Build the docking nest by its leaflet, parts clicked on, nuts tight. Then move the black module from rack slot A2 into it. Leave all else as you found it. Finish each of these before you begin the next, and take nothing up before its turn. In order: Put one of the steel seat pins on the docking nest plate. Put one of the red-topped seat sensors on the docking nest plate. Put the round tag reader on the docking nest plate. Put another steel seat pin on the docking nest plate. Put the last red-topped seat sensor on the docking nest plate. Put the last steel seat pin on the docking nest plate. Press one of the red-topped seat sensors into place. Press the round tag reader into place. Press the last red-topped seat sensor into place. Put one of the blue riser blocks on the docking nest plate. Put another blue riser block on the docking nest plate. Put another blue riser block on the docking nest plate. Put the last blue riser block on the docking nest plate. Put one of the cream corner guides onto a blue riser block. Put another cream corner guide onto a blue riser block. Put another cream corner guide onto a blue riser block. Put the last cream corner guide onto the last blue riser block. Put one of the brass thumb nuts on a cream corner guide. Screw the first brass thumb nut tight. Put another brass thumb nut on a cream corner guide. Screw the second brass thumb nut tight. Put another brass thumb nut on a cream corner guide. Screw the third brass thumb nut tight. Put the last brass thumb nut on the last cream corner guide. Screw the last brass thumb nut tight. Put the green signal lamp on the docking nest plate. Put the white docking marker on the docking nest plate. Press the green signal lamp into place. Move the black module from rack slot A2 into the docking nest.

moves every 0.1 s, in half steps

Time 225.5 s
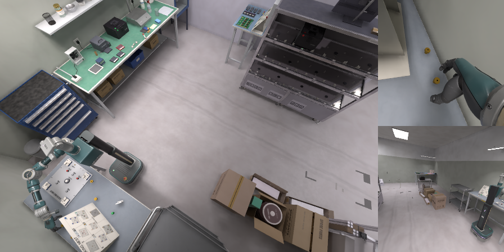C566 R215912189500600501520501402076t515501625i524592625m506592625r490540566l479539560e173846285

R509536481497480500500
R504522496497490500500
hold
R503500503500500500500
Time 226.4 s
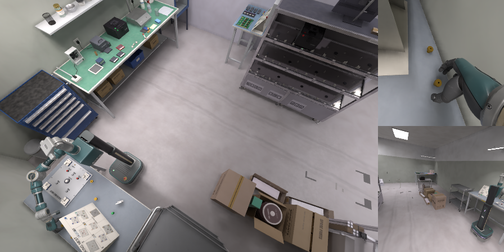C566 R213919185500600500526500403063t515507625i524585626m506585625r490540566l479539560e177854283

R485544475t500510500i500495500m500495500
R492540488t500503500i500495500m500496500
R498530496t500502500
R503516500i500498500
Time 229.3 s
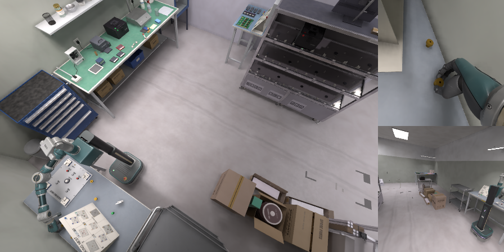C566 R211928181500600500526500403019t516528624i524561625m506563625r490540560l479539554e182860281

R501444501
R499418504500494500500
R494410513500486500500t500511497m500493497r499501499l500501498
R469420537500474500500t501513497i499495499m500492497
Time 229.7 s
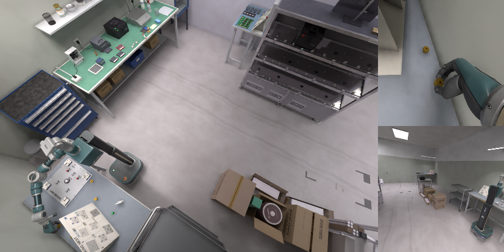C566 R210914182500600500530500405019t515528624i524561625m506563626r490541557l479541552e178852282

R444440562500468500500t501514497r500501499e432482549
R425466583500466500500r500501499l500501499e420494568
R417486592500468500500e422504578
R416500597501470499500r500501499
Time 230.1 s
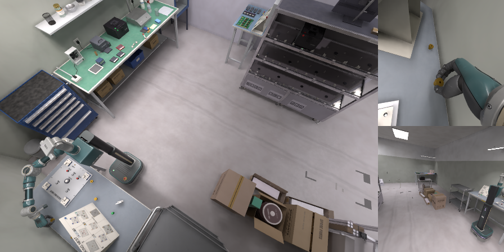C566 R197906197499600499550499414018t515529625i524561625m507563626r490542556l478542551e162850296

R416502597503472500500
R419502596503472500500
R417500595503472500500
R417502595501470499500e462510576
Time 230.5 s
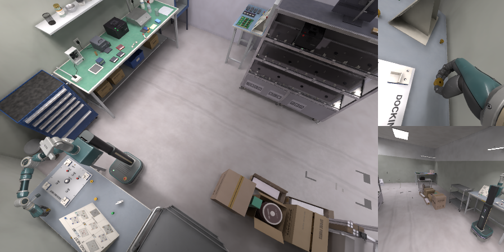C566 R180906216500600500566500425018t515529625i524561625m507563626r490543556l478542551e151853313

R417502595500470500500e467504570
R416502597501472501500e473506569
R416500597503472500500e478504566
R414502595501472499500e482502562
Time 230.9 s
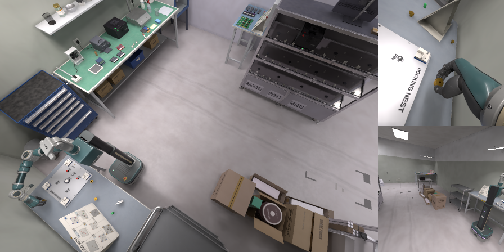C566 R165906233499600499578500438018t515529625i524561625m507563626r490543556l478542551e145854328

R416502594501472499500e486500555
R417502595503472500500e490502550
R417502595501470501500e491496543
R423510589501470501500m499491496
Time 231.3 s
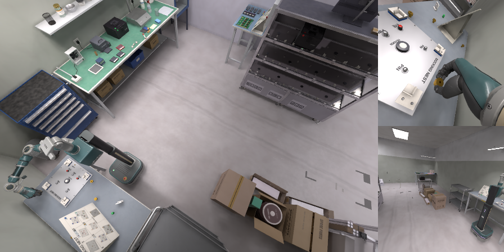C566 R148906252500600499589500455018t515529625i524561625m507563626r490543556l478542551e142853340

R433520577501472501500
R457538550503478500500
R480548525503482500500
R496534507
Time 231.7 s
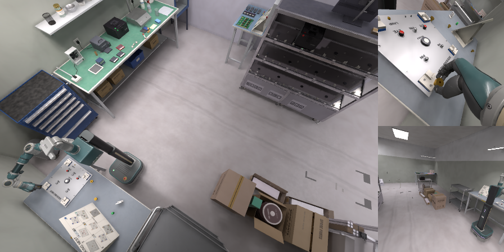C566 R136911265500600499596500471018t516529625i524561625m506563625r490543556l478542551e142855342

R502514504
hold
hold
hold
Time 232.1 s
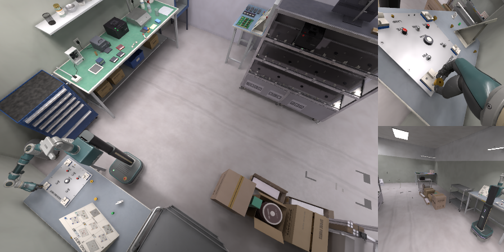C566 R135915266500600500597500474018t516529625i524561625m506563625r490543556l478542551e142856341

R503504500499500499500
R501510501496498499500
R503514503
R503512503499500499500t499513496
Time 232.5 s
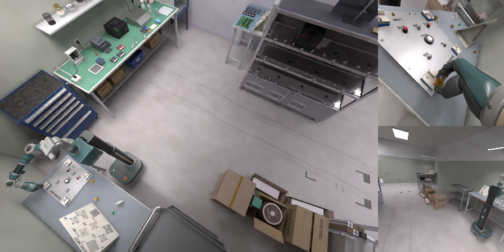C566 R135917266501600498597499475018t516529625i524561625m506563625r490543556l478542551e142857342

R504512501
R503510500
R503506500
hold
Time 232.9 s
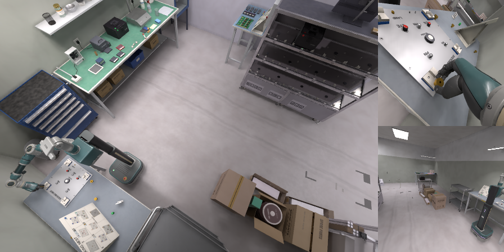C566 R135919266501600498597498474018t515529624i524560625m506563625r490543556l478542551e143858341

R504502501
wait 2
Rt500507498i500498499m500496498
Rt500501500i500501500m500500501
Rt500499500m500501500
Rt500499500i500502500m500502500
Rt500498500i500502500m500502499
Rt500497500i500503500m500503500
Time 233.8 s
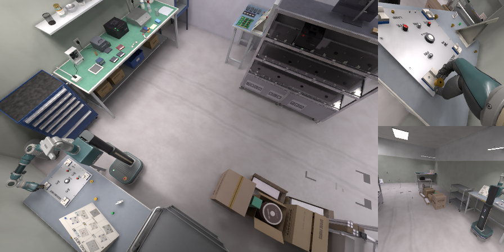C566 R135919266501600498597498474022t515526624i524562625m506564625r490543556l478542551e143858341

Rt500492500i500510500m500508500r500500503l500498503
Rt500491500i500513500m500511500r500499503
Rt500494500r500498507l501498506
Rr500499504l500500504
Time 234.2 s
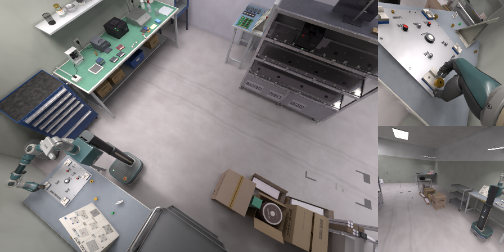C566 R135919266501600498597498474040t515519624i524573625m506574625r490542559l478540553e143858341

Rl501500503
Rr500500502l500500502
hold
Rr500500502l500500502
Rr500500502
hold
R506498500l501499501
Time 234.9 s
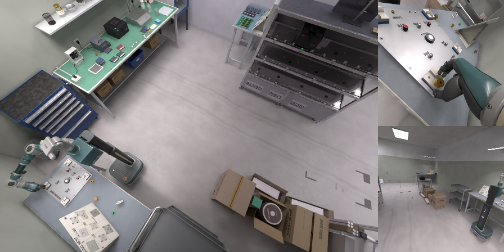C566 R135919266501600498597498474044t515517624i524576625m506576625r490541565l478540559e143858341

R514496496
R523496499
R529498504
R527500508
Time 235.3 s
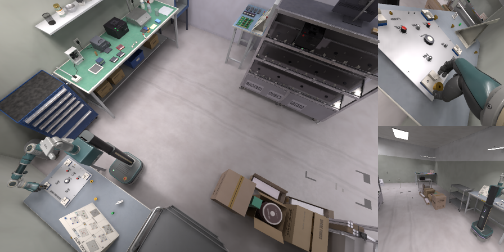C566 R139919266501600498597499474048t514514625i524576625m506577625r490541565l479539560e143858343

R525500509
R524498506t502505500
R523498502t502508499
R522498496t501509499
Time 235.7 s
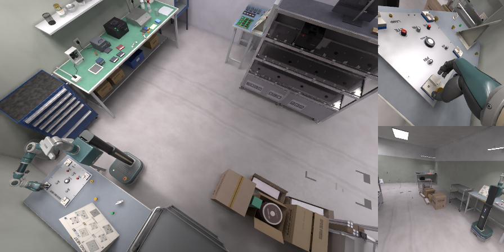C566 R142919267501600498597499474050t516511625i524576625m506577625r490541565l479539560e142858346

R521498492t499511499
R518498486t497510499e501498487
R513498482t496509499e502498486
R509498478t494506499e502498480
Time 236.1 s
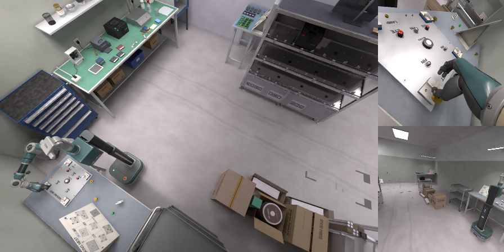C566 R145919265501600498596498474039t521523624i524576625m506577625r490541565l479539560e142858344

R503500479t492502500
R496500480t491498500
R491500484t492495501
R487498488t494492501
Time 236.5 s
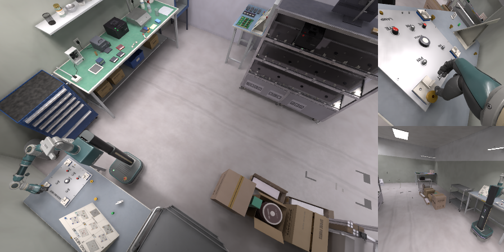C566 R145919261501600498597498474035t514527623i524576625m506577625r490541565l479539560e143858340

R485500492t496490501
R483500498t498490501
R483500504t500489501
R484500509t503489501
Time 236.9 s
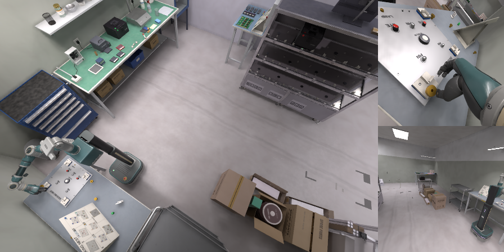C566 R141919260501600498597498474042t509519624i524576625m506577625r490541565l479539560e143858338

R486498512t505491501
R491498516501500501500t506493501
R494498519t507496501
R498498520t507499500
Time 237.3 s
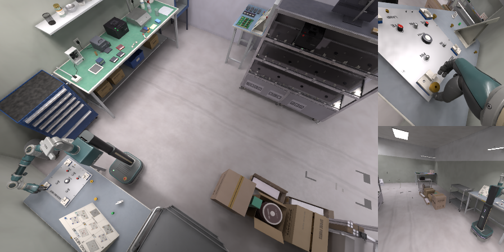C566 R139919263501600498597499475050t511511625i524576625m506577625r490541565l479539560e143858340

R504500520t507502500
R511498515t504504500
R515498513t503505500
R518498510t502506500
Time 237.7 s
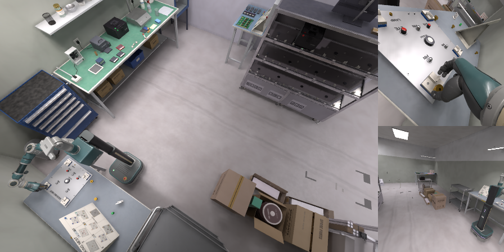C566 R140919266501600499597499474049t518513625i524576625m506577625r490541565l479539560e142858344

R519500506t500506499
R520500502t499506499
R521498497t498507499
R519498490t497508499
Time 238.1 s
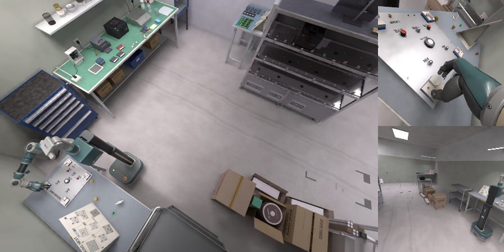C566 R143919267501600499597499474048t519514624i524576625m506577625r490541565l479539560e142858345

R516498488t496508500
R513498482t494507500
R507498480
R502498477t491502499
